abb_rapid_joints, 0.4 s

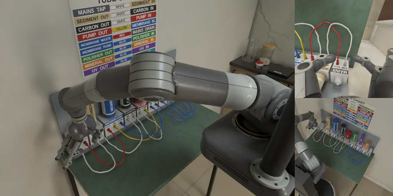R joints -73 66 -50 83 -114 -62 112, 554 403 1019, 10 -9 -99, -13 99 -10, 48, tips 0 -35 161, 30 124 157, 0 36 168, -30 125 157. Torso joints 969. Base. Camera -139 623 1715, 65 -53 -55, -63 -78 0
MoveAbsJ [-73.4,66.4,-50.0,83.4,-114.0,-61.7,112.0], vmax, fine, tool0;
g_MoveTo 48.1;
Set_thumb [0.0,-34.9,161.5];
Set_index [30.3,124.2,157.3];
Set_middle [0.0,36.5,167.6];
Set_ring [-30.3,124.8,156.9];
Set_torso [968.9];
Set_base [0.0,0.0,0.0];

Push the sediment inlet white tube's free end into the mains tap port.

MoveAbsJ [-75.8,55.1,-50.8,95.6,-112.5,-64.2,109.7], vmax, fine, tool0;
g_MoveTo 69.9;
Set_thumb [0.0,-47.0,175.6];
Set_index [30.3,124.5,157.0];
Set_middle [0.0,46.3,178.2];
Set_ring [-30.3,124.1,156.9];
Set_base [0.1,0.0,0.0];
